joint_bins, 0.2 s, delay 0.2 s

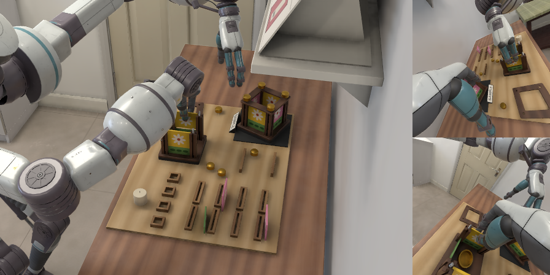R joints 128 5 -75 85 112 -70 -29, 620 305 116, -5 5 -100, -32 94 6, 0, tips 21 49 153, 33 68 155, 9 68 154. L joints 24 103 25 98 125 -69 -33, 653 514 165, 0 -2 -100, -72 70 -1, 119, tips 21 14 152, 30 -130 154, 6 -130 154. Torso joints 283. Base. Camera 1351 -858 1114, -39 68 -62, 87 49 0

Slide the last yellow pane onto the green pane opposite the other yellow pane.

128 128 128 128 128 128 128 2 127 121 130 129 133 130 128 132 130 128 128 128 128 128 128 128 255 128 128 128 128 128 128 128 128 128 128 128 128 128
